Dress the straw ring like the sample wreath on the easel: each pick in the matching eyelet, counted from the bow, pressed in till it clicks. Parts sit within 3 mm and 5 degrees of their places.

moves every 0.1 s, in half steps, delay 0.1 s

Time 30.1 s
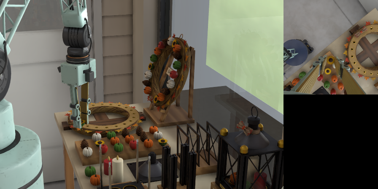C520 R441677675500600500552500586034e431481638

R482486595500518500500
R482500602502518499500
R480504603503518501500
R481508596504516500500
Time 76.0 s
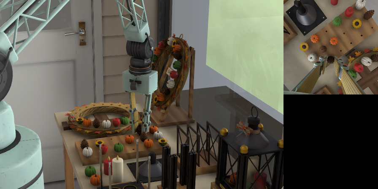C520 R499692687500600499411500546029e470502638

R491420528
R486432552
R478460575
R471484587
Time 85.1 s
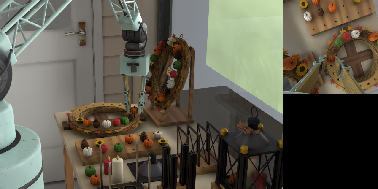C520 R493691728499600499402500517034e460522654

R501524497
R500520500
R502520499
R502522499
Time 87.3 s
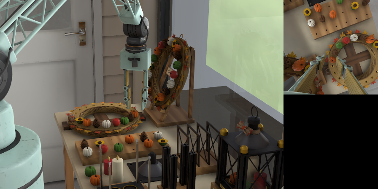C520 R497681719500600500402500521049e463509645

R548496395498514501500
R548500395498514501500
R548500395496512500500
R547500396496512500500
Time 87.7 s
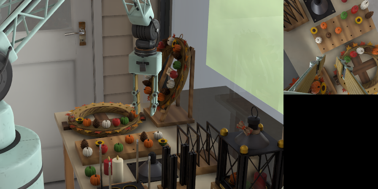C520 R507680697500600501405500531049e472500635

R548500397496512500500
R547504400496512500500
R544508406497512499500
R535518423497510499500
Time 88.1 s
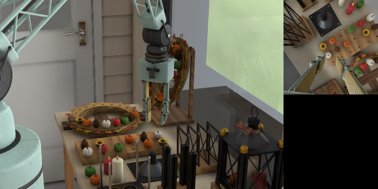C520 R517680675500600501408500539049e482494624

R527526441496506500500
R515528466496504500500
R506522483
R500512496
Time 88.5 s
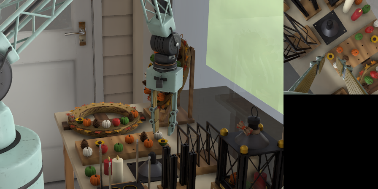C520 R522685664499600500410499543049e487497622

hold
hold
hold
R501514502
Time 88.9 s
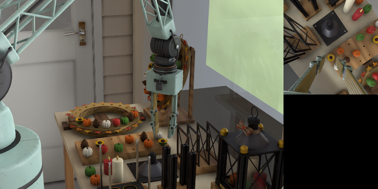C520 R522686664500600499410500543049e487497622

R501530502
R501542502
R500542500500500500460
R500530500502500499460
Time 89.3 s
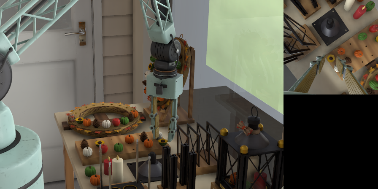C520 R522693664499600499410500543049e489503625

R500520500502500499460
R500508500502500499460
R501504502500500500490
R501504502500500500490
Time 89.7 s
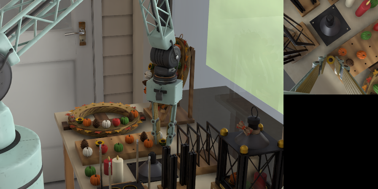C520 R522696664500600500410500543034e490505626

R501504502500500500490
hold
hold
hold
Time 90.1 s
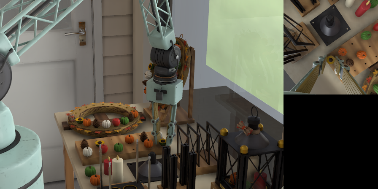C520 R522696664499600499410500543034e490505626

R500482500
R499458503
R498426508499496498500
R492410518499490498500
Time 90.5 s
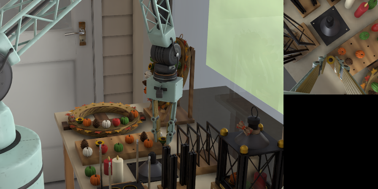C520 R522690665500600500410500543034e487499623

R481418543498486501500
R469442568498482501500
R457476591498478501500
R450492602498478501500
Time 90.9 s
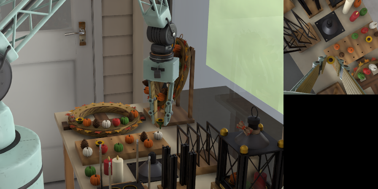C520 R517675675500600499405501532034e477492626

R449502605501478502500
R446504604503478501500
R448502603505476502500
R449502605505476502500
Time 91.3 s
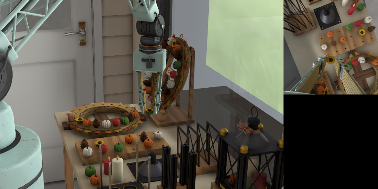C520 R506675698500600497401501516034e467499637

R454504606505478502500
R458504609504478500500
R466506606504478500500
R475510602504478500500
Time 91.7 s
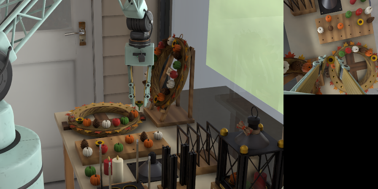C520 R497675720500600497400500499034e460509647

R484520585505482502500
R491526565505486502500
R497528539
R499524519504498500500
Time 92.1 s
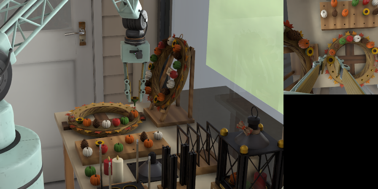C520 R493679737500600498401499486034e457521654

R502514503
hold
hold
R500500500
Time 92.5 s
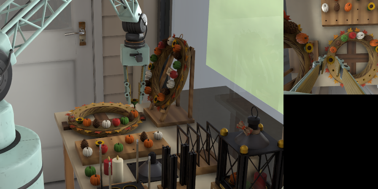C520 R493681738500600500401500486034e458522654

hold
hold
R500516500
R501530502
